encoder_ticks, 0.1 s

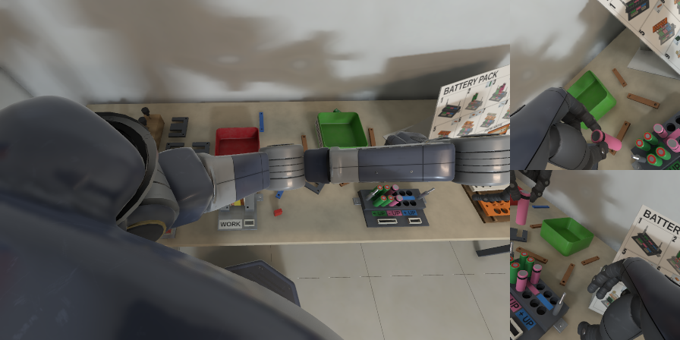R joints 37 68 -50 24 98 -85 -76, 612 -300 995, -8 32 -94, 55 80 23, 40, tips 15 19 125, 24 74 126, 6 74 125, -10 40 66, -21 39 60. L joints -25 58 -42 67 -2 -109 80, 515 -97 1049, 1 -1 -100, -89 -45 0, 5, tips 16 -33 124, 16 -60 125, 7 -45 63, -10 -43 56, -22 -42 51. Torso joints 683. Base. Head 34 60. Camera 85 42 1527, 41 27 -87, 55 -83 0
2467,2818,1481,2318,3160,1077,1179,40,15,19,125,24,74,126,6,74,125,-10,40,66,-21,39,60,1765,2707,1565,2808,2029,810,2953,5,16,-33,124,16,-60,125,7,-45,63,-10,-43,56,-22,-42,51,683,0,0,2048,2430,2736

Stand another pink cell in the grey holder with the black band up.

2452,2829,1484,2281,3164,1073,1160,40,15,19,125,24,74,126,6,74,125,-10,40,67,-21,39,60,1759,2713,1566,2790,2031,819,2953,0,17,-45,120,18,-48,121,7,-45,63,-10,-44,55,-22,-42,51,683,22,-31,2047,2431,2736
